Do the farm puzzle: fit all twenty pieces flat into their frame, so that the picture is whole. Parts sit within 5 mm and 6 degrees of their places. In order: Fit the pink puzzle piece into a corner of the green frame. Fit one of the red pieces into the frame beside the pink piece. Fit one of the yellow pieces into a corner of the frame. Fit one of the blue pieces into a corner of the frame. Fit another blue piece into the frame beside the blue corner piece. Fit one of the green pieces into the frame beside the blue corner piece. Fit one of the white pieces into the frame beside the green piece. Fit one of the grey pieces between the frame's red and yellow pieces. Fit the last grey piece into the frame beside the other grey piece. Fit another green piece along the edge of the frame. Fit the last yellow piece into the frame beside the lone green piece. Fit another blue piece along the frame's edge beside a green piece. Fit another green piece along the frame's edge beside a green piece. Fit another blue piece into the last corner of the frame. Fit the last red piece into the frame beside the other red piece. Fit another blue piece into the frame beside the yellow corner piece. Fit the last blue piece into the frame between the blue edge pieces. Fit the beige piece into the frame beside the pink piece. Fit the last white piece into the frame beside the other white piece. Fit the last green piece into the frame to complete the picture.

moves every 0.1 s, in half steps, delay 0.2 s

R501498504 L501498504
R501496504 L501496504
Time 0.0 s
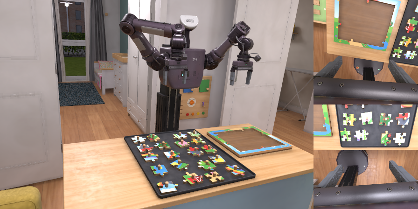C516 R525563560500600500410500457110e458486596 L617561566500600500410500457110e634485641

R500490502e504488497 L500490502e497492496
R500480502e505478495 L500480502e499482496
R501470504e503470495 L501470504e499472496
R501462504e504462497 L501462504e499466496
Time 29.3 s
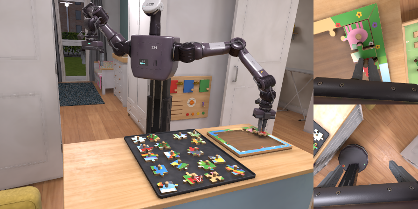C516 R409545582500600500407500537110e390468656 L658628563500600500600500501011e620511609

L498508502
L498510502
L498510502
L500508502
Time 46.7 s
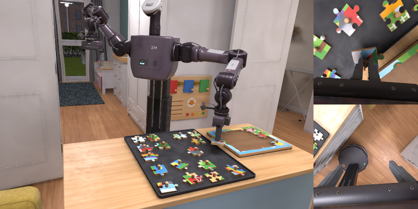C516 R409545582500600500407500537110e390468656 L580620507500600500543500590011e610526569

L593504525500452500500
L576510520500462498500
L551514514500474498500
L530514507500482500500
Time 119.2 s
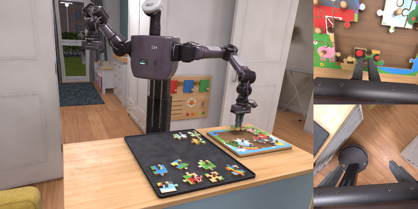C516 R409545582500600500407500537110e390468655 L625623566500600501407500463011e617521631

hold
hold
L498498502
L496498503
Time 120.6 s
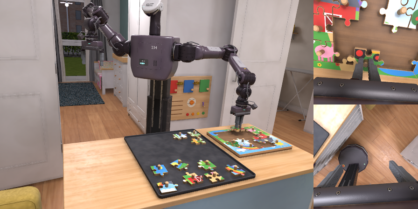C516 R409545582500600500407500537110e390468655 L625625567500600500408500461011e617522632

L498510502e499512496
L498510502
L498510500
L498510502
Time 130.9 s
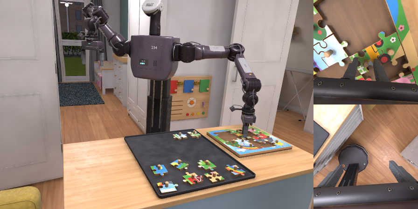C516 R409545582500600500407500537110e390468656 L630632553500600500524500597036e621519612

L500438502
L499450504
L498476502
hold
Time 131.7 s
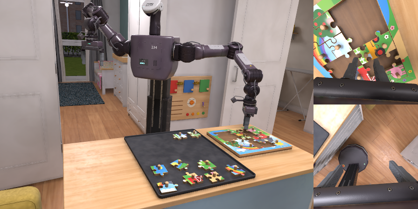C516 R409545582500600500407500537110e390468655 L630620552500600500524500597036e620517618

B507493504
B518483511
B528474517
B532470519
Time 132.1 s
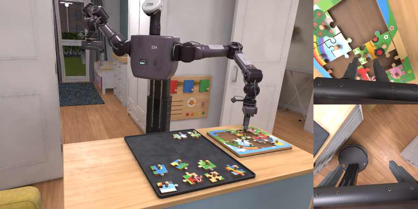C516 R408545581500600500407500536110e388468654 L629620553500600500523500597036e619517618

B528473516
B518483511
hold
hold
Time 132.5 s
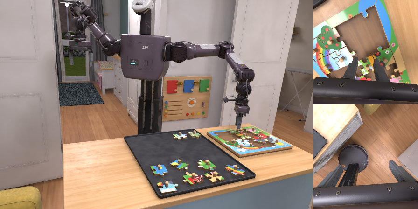C516 R394546568501600501405500532110e372468641 L616619552501600500518500598036e604517617

hold
hold
hold
hold
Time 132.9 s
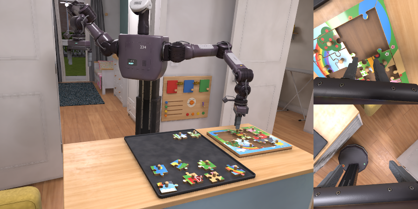C516 R395545568500600500405500531110e371468640 L617620553500600500517500599036e603517617

hold
hold
hold
hold
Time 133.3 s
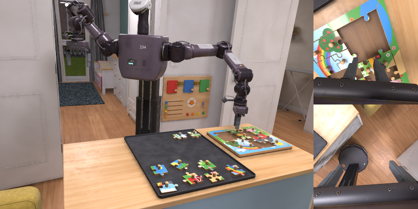C516 R393545567500600501405500531110e370468639 L616619552500600500517500598036e603517617

L482498487
L463498470
L448498456
L436498446
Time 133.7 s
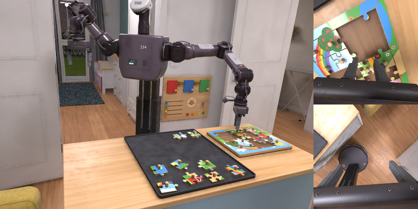C516 R395545567500600500405500531110e371468639 L616620551500600500517500599036e603517616

L424500434
L413500427e503522422
L408500424e498522415
L410498422e493516408
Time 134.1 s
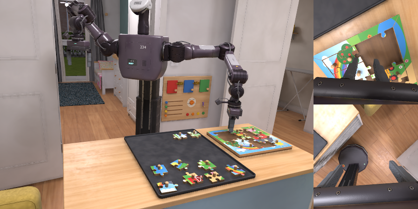C516 R394545567500600500405500531110e371468639 L602620539500600500517500599036e604519605

L410500422
L410498422
L408498422
L408500422
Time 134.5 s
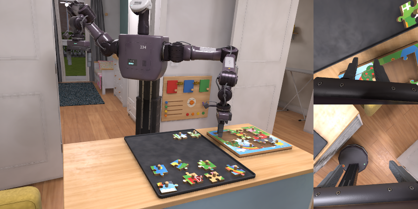C516 R394545567500600500405500531110e371468639 L582620521500600500517500599036e603523586

L408500422
L410500424e441508402
L410498424e431504404
L410498422
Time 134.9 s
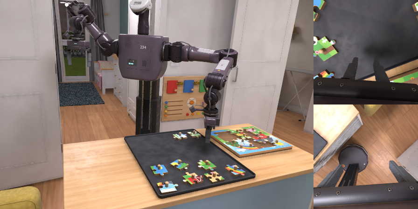C516 R394545567500600500405500531110e371468640 L562621503500600500517500599036e594526564

L408500422
L411504426
L425514437
L441520451
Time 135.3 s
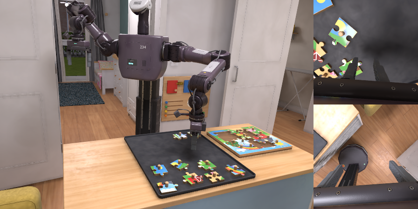C516 R394545567500600500405500531110e370468640 L542621485500600500517500599036e578527544

L463524470
L481522485
L495512497
L500502502
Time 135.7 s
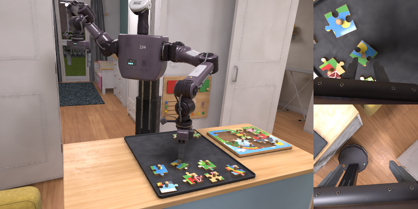C516 R394545567500600500405500531110e370468640 L528626473500600500517500599036e562531534

hold
hold
L500514502
L500530500500500500464
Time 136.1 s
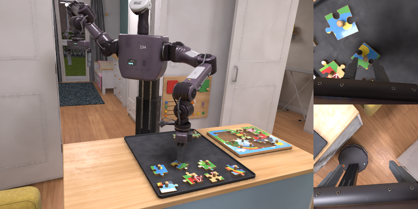C516 R394545567500600500405500531110e370468640 L528627472500600500517500599036e560532534

L500530502
L500520502
hold
hold
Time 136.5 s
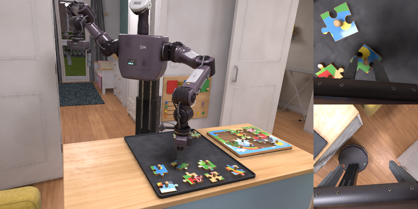C516 R394545567500600500405500531110e370468640 L528632472500600500517500599036e559534533

hold
hold
hold
hold
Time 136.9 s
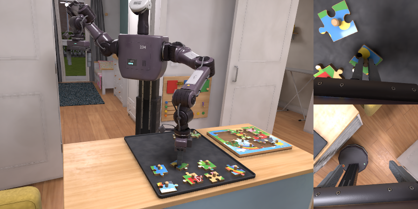C516 R394545567500600500405500531110e370468640 L528634472500600500517500599011e558535533

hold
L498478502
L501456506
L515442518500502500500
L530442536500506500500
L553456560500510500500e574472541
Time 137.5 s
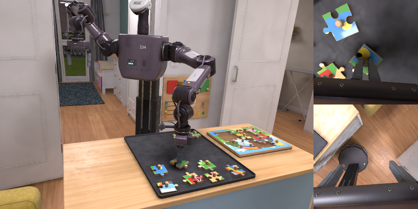C516 R394545567500600500405500531110e370468640 L528629472500600500517500599011e560533534

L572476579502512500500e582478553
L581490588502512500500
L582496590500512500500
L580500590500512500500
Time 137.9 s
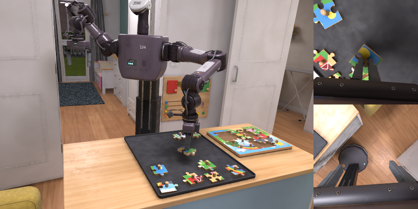C516 R394545567500600500405500531110e370468640 L539620484500600500524500597011e577527543

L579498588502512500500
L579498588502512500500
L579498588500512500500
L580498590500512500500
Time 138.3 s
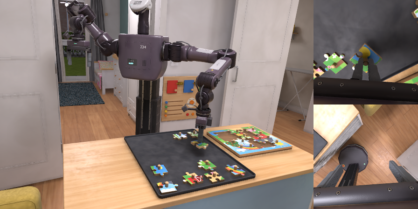C516 R394545567500600500405500531110e370468640 L557620503500600500533500595011e594525562

L579498588500512500500e530490598
L579498588500512500500e523494600
L579498588502512500500e515494601
L579498588500512500500
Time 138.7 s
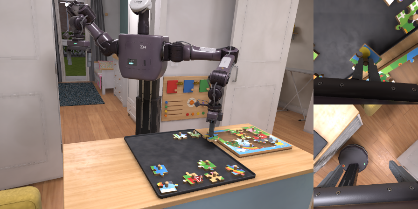C516 R394545567500600500405500531110e370468640 L575620523500600499541500591011e603522585

L578500589500512500500
L579500588500512500500
L577500587500512500500e485482583
L567506576500510500500e486488561
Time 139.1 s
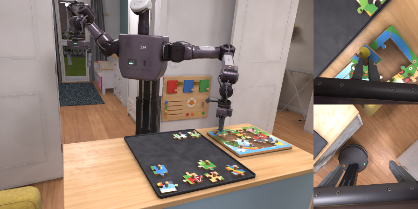C516 R394545567500600500405500531110e371468639 L593620542500600500550500587011e604519608

L555510560500508500500e489490542
L535514541500506498500
L520518525502504498500
L508510511
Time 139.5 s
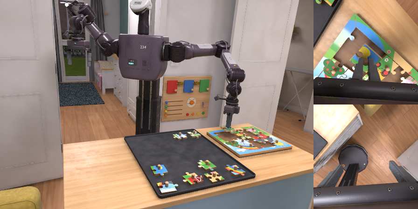C516 R394545567500600500405500531110e371468639 L608621558500600500556500583011e601516623

L501502506500500500500
hold
hold
hold
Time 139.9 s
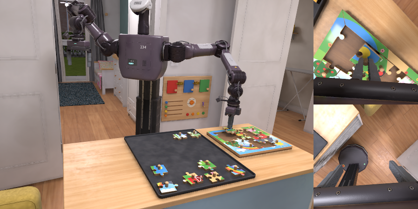C516 R394545567500600500405500531110e371468639 L611624561500600500558499581011e601515624

L498502500500498500500
L498508500500496500500
L498510500498496500500
L498508502498496500500
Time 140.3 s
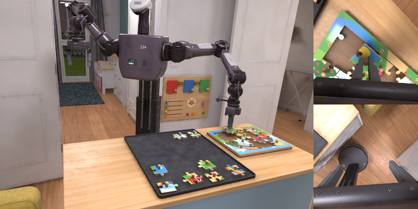C516 R394545567500600500405500531110e371468639 L611624562500600500557499582011e601515623

L499508504500496500500
L498510502
L498510500
L498510500
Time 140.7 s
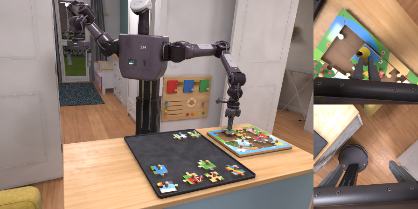C516 R394545567500600500405500531110e371468639 L611627562500600500555500584011e601516623

L498508502
L499508504
L501510504
L500508502
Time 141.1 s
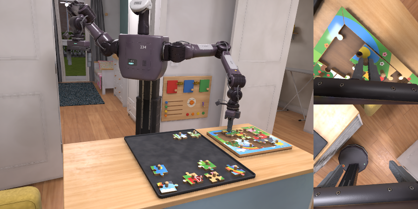C516 R394545567500600500405500531110e371468639 L610629561500600500555500584011e602517621

hold
hold
L498500502500500502525
hold
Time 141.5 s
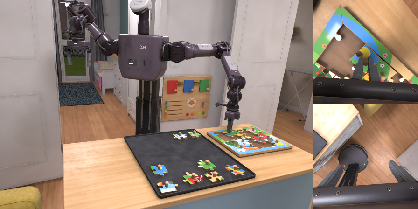C516 R394545567500600500405500531110e371468639 L611631561500600500554500584011e602517621

L498498502
hold
hold
hold
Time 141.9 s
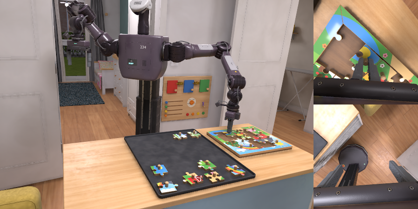C516 R394545567500600500405500531110e371468639 L611631561500600500554500584011e602517621

hold
hold
hold
L498478498e498500511
L492458491500502498500e496494515
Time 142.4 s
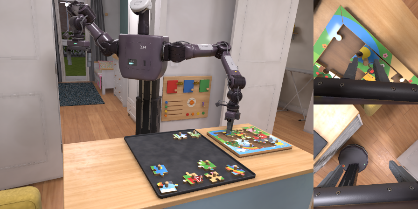C516 R394545567500600500405500531110e371468639 L611631561499600500554500584036e602517621

L478456467500506498500e503498491
L462464441500508500500e510506462
L449476415500512500500e515512431
L441488400500514500500e516514410
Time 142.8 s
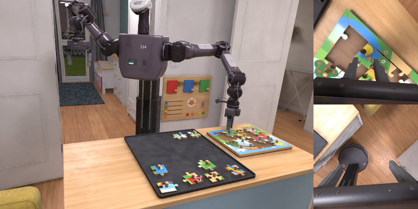C516 R394545567500600500405500531110e370468639 L608624558500600500556500583036e602517621

L436496397500514500500e510520401
L436498397500514500500e500518392
L436498397500514500500e492518388
L436496397500514500500
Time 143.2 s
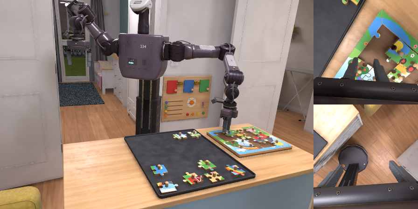C516 R394545567500600500405500531110e370468639 L596621537500600500564500577036e605520603

L436496397498514500500
L436498397498514500500
L436498397500514500500
L436498397500514500500
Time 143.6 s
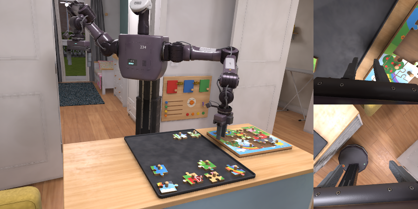C516 R394545567500600500405500531110e371468639 L582621513500600500572500569036e601523579

L436498397498514498500e434508397
L437502401498514498500
L447506413498512500500
L457520436500508500500
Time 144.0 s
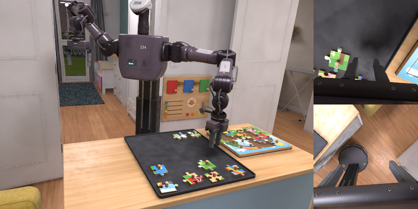C516 R394545567500600500405500531110e371469640 L568622490500600500579500561036e589526556

L475524460500506498500
L487522480
L495512495498502500500
hold
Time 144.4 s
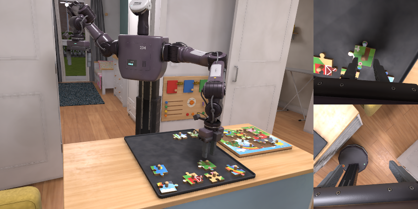C516 R394545567500600500405500531110e371469640 L559625474500600501583500555036e574529541

hold
hold
L498516502
L500530502500500500464
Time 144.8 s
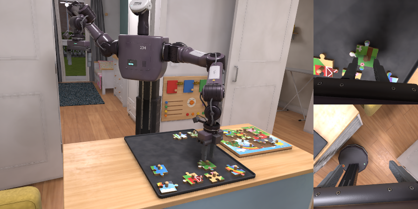C516 R394545567500600500405500531110e371469640 L558627473500600500584500554036e573530541

L500528502
L498520502
hold
L500500502
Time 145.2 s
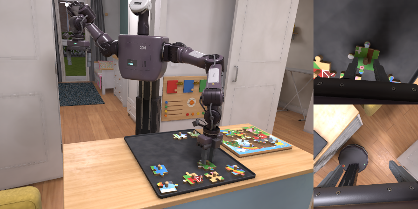C516 R394545567500600500405500531110e371469640 L559632473500600500584500554036e571532540

hold
hold
L499498504
hold
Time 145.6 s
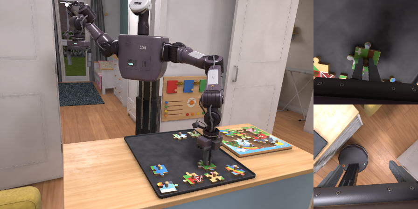C516 R394545567500600500405500531110e371469640 L558634473500600500584500555011e571533540

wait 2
L500486502
L500472502
L499458504
L501452508500494500500
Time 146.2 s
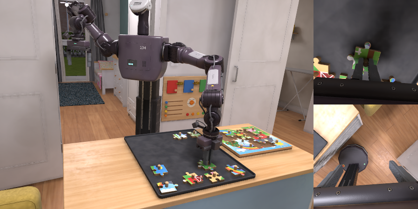C516 R394545567500600500405500531110e371469640 L558633473500600500584500554011e571533540

L512454526500468500500
L524460545500442500500
L533472555500430500500
L536484559500428500500
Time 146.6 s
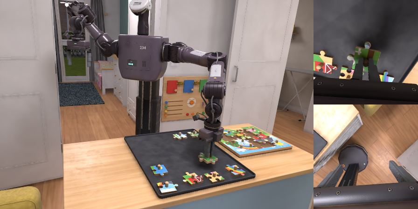C516 R394545567500600500405500531110e371469640 L559625474500600500581500559011e576529543

L534492561500428500500
L534496559500428502500
L534498559500428502500
L534498561502428500500
